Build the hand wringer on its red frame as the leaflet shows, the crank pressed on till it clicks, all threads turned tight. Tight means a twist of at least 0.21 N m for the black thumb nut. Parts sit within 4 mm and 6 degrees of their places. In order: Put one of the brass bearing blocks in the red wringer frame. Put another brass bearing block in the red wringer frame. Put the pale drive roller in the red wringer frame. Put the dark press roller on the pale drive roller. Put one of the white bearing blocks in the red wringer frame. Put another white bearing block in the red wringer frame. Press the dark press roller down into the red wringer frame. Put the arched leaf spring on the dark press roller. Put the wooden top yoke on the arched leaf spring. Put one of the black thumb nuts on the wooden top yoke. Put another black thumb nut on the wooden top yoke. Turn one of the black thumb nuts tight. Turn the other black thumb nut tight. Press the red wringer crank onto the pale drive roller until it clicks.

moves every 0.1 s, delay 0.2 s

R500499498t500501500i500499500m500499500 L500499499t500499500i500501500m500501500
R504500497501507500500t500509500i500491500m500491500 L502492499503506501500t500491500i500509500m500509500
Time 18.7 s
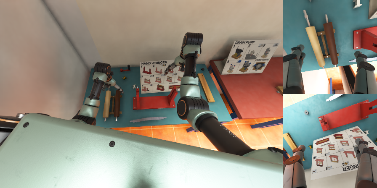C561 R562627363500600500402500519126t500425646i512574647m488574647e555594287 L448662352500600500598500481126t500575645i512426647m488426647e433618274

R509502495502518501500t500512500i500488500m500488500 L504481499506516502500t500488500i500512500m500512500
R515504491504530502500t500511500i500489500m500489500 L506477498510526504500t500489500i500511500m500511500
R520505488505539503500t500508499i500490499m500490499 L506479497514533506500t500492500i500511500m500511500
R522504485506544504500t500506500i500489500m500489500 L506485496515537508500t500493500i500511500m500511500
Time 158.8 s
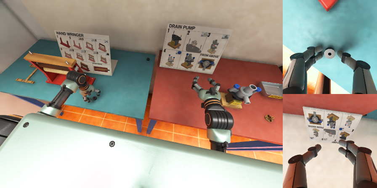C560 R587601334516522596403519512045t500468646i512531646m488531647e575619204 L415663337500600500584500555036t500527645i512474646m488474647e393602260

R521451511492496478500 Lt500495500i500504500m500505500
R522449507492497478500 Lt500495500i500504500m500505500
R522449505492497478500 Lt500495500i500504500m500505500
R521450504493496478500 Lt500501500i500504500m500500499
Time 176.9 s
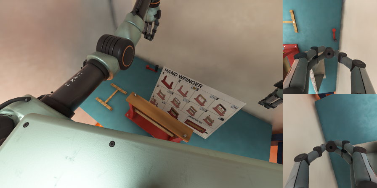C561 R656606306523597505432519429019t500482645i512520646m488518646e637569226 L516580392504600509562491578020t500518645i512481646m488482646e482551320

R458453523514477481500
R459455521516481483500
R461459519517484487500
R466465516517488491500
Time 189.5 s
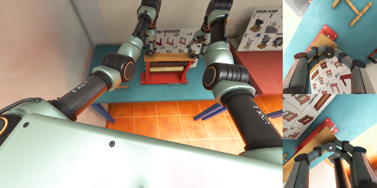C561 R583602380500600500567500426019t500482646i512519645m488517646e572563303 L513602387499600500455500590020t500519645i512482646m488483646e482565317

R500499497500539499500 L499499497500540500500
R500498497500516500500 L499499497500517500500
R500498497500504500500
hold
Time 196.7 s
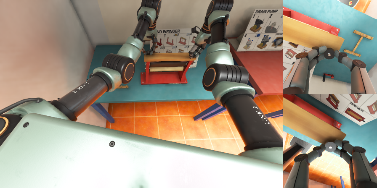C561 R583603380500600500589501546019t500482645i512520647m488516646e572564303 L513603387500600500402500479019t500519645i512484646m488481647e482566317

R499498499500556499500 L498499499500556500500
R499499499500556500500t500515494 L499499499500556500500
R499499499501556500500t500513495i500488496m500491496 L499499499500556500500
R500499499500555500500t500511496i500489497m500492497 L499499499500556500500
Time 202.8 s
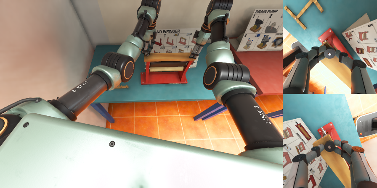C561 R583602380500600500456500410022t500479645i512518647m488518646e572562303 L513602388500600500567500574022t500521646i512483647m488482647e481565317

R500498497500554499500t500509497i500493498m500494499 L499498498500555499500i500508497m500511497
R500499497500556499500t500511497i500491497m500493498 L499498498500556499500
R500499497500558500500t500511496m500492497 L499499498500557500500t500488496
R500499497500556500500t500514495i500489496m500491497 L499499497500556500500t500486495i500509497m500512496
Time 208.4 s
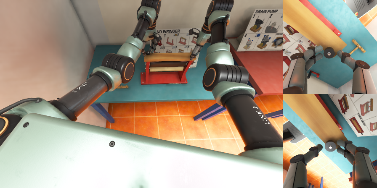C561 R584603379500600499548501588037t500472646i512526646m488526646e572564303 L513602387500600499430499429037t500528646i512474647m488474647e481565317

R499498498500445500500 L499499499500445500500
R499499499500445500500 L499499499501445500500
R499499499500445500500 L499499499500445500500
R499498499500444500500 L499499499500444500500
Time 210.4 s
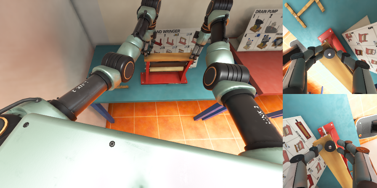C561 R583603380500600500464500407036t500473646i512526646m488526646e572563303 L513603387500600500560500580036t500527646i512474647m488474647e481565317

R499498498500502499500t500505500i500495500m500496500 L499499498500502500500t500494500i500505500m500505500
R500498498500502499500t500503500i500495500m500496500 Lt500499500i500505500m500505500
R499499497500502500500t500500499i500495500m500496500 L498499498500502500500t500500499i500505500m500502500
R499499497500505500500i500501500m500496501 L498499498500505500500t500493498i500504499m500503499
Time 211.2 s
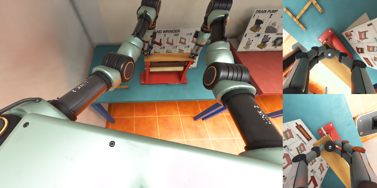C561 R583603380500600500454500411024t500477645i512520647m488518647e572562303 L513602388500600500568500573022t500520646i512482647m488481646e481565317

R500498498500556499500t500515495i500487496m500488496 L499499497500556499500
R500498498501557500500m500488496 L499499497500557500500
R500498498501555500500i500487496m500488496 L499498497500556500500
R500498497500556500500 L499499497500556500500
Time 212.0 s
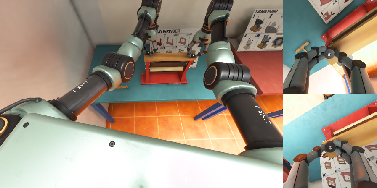C561 R584603380500600499411500546019t500481645i512517647m488517646e572562303 L514603387500600499573499431020t500519646i512482646m488481646e481565317

R500498497500557499500 L497498498500557499500
R500498497500557499500 L497499498500556500500
R500498497500556500500 L497499498501555500500
R500498497500557500500 L498499498501557500500
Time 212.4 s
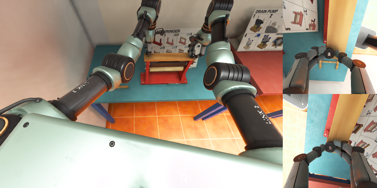C561 R584603380499600499476501597019t500481645i512517647m488517646e572563303 L514603387500600499496499400020t500519646i512482646m488481646e481565317

R499498496500556499500 L498499499500556500500
R499498496500557499500 L498499499500557500500
R499498497500557500500 L498498499500557500500
R499499497500556500500 L498498499500556500500
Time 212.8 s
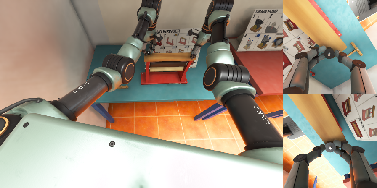C561 R583603380499600500556501583019t500481645i512517647m488517646e572564303 L513603386500600499423499436020t500519646i512482646m488481646e482566316

R499498497500556500500 L498499499500556500500
R499498497500556500500 L499499499500556499500
R499499497500556500500 L499499499500556499500
R498499497500556500500 L499498499501556500500
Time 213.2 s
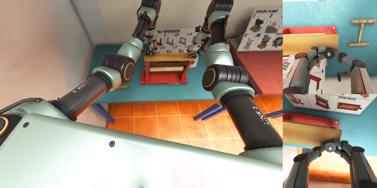C561 R583603380499600500599501512019t500481645i512517647m488517646e572564302 L513603387499600499401499516020t500519646i512482646m488481646e481566316

R498498497499557500500 L499498499501557500500
R499498497499557500500 L500499498500557500500
R498499498500557500500 L500499498500558500500
R498498498500555500500 L500498498500555500500
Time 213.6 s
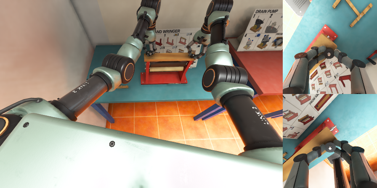C561 R583603380500600500576500435019t500481645i512517647m488517646e572564303 L513603387499600500445500583020t500519645i512482646m488481646e481566316

R499498498500542500500t500511496i500490496m500491497 L500499498500542500500
R499498498500519500500t500513495i500489496m500490497 L499499497500520500500
Rt500511496i500490496m500491497 L499498497
R498498498500501500500t500509497i500492497m500493498
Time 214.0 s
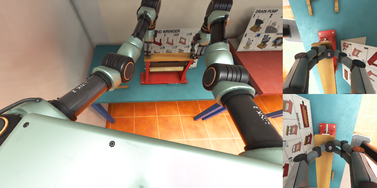C561 R583603380500600500509500400019t500481645i512517647m488517646e572563303 L513603388499600500518500598020t500519645i512482646m488481646e481565317

hold
hold
Rt500510496i500490497m500492497 Lt500485494
R498499497500498500500t500505499i500495499m500496499 L499499497500498499500t500493498i500505499m500506499
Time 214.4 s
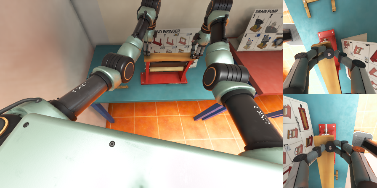C561 R583603380500600500505500400019t500481645i512517647m488517647e572563303 L513603387499600500523500597020t500519645i512482646m488481646e481565317

R498499497500496500500t500499500i500501500m500501500 L499499497500496499500t500501500i500499500m500499500
R498498497500495500500t500498500i500502500m500502500 L499499497500495500500t500502500i500498500m500498500
R499499497500494500500t500497500i500503500m500503500 L499499498500494500500t500502500i500497500m500497500
R499499498500492500500t500497500i500504500m500504500 L499499498500492500500t500503500i500496500m500496500
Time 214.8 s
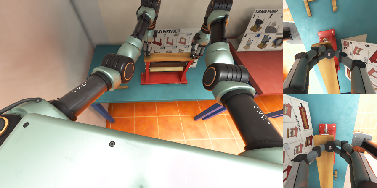C561 R583603380500600500508500400022t500479645i512518647m488518647e572563303 L513603387500600500519500598023t500521646i512481647m488480647e481566317

R499499498500487500500t500493500i500508500m500508500 L498499498500487500500t500506500i500494500m500494500
R499498497501471500500t500495500i500506500 L498499498500471500500m500496500
R499499497501454500500t500497500 L498499498500454500500i500496500
R500499497500446500500 L499499497500446500500m500499500
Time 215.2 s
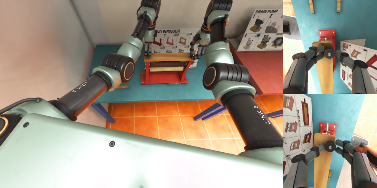C561 R583603380500600500526500403033t500474646i512524647m488523647e572563303 L513603387500600500502500600032t500525646i512477647m488475647e481565317

R500499497500446500500 L499499497500446501500
R500499497500446500500 L499499497500445501500
R500499497500444500500 L499498498500444500500
R500499497500444500500 L499499498501445500500
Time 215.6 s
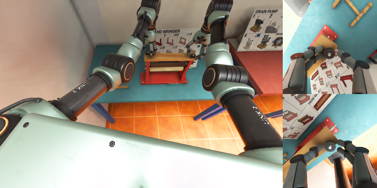C561 R583603380500600500587500450037t500472646i512526647m488527647e572564303 L513603387499600500430500571037t500528646i512474647m488474647e481566317

R500499497500445500500 L499499498500445500500
R500499498500445500500 L500499497500445500500
R500499498500444500500 L500498498500444500500
R500498498500445500500 L500499498500445500500
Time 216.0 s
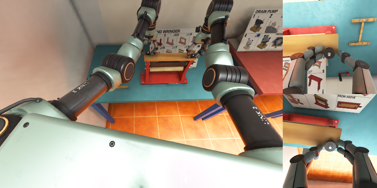C561 R583603379500600500595500531037t500472646i512526647m488527647e572564303 L513603387499600499400499496037t500528646i512474647m488474647e481566317

R500498498500446501500 L499499498500445500500
R500499498500446501500 L499499498500446500500
R500499498500445500500 L500499498500446500500
R500499498501444500500 L500499499500444500500
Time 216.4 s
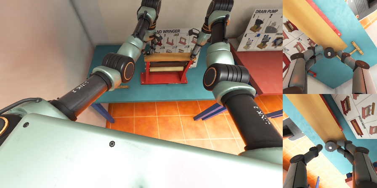C561 R584603380499600499543501590037t500472646i512526647m488527647e572563303 L513603387500600499435499424037t500528646i512474647m488474647e481565317

R500498499501446500500 L500499499500445500500
R500499499500445500500 L499499499501444500500
R499499499500445500500 L499499498501445501500
R499499498500444500500 L499499498500445500500
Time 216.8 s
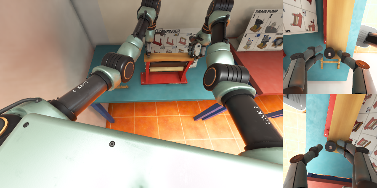C561 R584603380500600500463500593037t500472646i512526647m488527647e572564303 L514603387501600499511499401037t500528646i512474647m488474647e481565317

R499499498500444500500 L499498499500445500500
R499499498500444500500 L499499499500444500500
R498498499500445500500 L499499499500445500500
R498499498500445500500 L499499499500445500500
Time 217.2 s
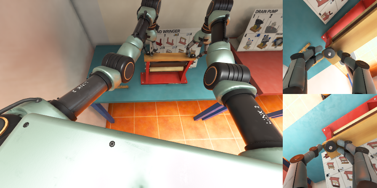C561 R584603380500600499406500534037t500472646i512526647m488527647e572563303 L514603387500600500581499441037t500528646i512474647m488474647e481565317

R498499498500445500500 L498499499500445500500
R498499498500446500500 L498499498500446500500
R499498498500448500500 L498499498500448500500
R499499498500467500500 L499499498500467500500
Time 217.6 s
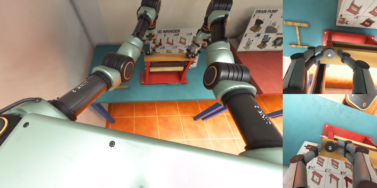C561 R584603380500600499411500455037t500472646i512526647m488527647e572562303 L513603388501600500598499519037t500528646i512474647m488474647e481565317

R499499498500489500500 L499499498500488500500
hold
hold
Rt500504500i500495500m500495500 L499499498500501500500t500495500i500504500m500504500
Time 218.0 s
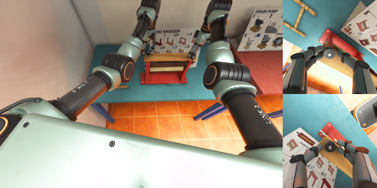C561 R584603380501600499435500424037t500472646i512526647m488527647e572562303 L513603387501600500583500556037t500528646i512474647m488474647e481565317

R499499497501501500500t500505500i500494500m500494500 L499499498500502500500t500494500i500505500m500505500
R499499497501502500500t500505500i500494500 L499499498501502500500t500494500i500505500m500505500
Rt500505500i500494500m500494500 L499499498501502500500t500494500i500505500m500505500
R500498498500501500500t500505500i500494500m500494500 L499499498500502500500t500494500i500505500m500505500
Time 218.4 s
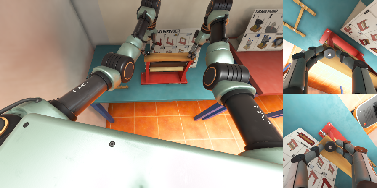C561 R583603380500600500434500425029t500476646i512522647m488523647e572563303 L513603388500600500584500554029t500523646i512477647m488477647e481565317

R499498498500502500500t500505500i500494500m500494500 L499499498500502500500t500499499i500505500m500505500
R499498498500505500500t500500499i500499500m500494500 L499499498500505500500i500505500m500501500
R499499498500511500500t500506498i500494498m500495498 L499499498500511500500t500494498i500502499m500503499
R500499498500527500500t500512495i500490496m500492496 L499499498500526500500t500487496i500505498m500506498
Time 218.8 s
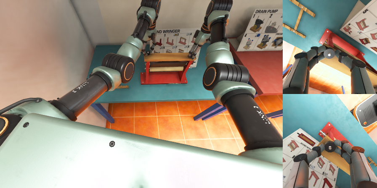C561 R583603380500600500432500427022t500479646i512518648m488518647e572563303 L513603388500600500586499552023t500521646i512481647m488481647e481565317

R500499498501542500500t500517494i500487495m500490495 L500499498500542500500t500482494i500510496m500510496
R500499498501550500500 L499499498500550500500t500482493i500511496m500511496
R500498498500552500500i500487495m500489496 L499499498500552500500i500512496
R500498498500551499500 L498499498501551500500t500486495i500510497m500510497
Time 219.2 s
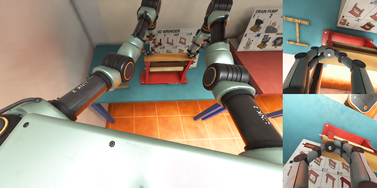C561 R584603380500600500406500466019t500481645i512517647m488517646e572563303 L514603387500600500600500507020t500519646i512482647m488482647e481565317

R500498497500552499500 L498499498501552500500t500485494i500511496m500511496
R500498497500551500500 L498499498500551500500t500484494
R500498497500551500500 L498499498500551500500
R500498497500552500500 L498498498500551500500i500511496
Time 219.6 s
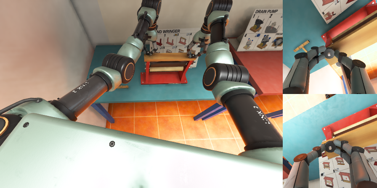C561 R584603380501600500409501540019t500481645i512517647m488517646e572563303 L514603387500600500577500436020t500519646i512482646m488482646e481566317

R500498497500548500500 L498498498500548500500
R500498497500531499500 L498499498500531500500
hold
L499498499
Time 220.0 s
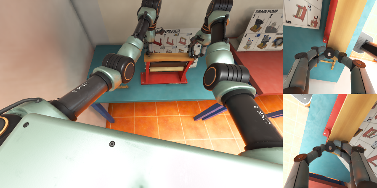C561 R584603380500600499457501590019t500481645i512517647m488517646e572563303 L514603387500600499516499401020t500519646i512482646m488482646e481565316

R500498497500500500500
L499499499501500499500
hold
hold
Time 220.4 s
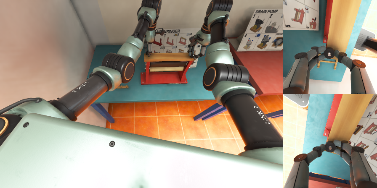C561 R584603380500600499461501592019t500481645i512517647m488517646e572563303 L514603387500600499513499401020t500519646i512482646m488482646e482565317

R500498498500501500500t500518493i500483494m500486495 L499498499500502500500t500480492i500514495m500514495
R500498497500507500500t500529485i500475489m500477490 L499498499500507500500t500469484i500523490m500523490
R500498497500527500500t500535479i500470485m500472486 L499499498500526500500t500463478i500528486m500528487
R500498497500547499500i500469484 L498498498501546500500m500528486
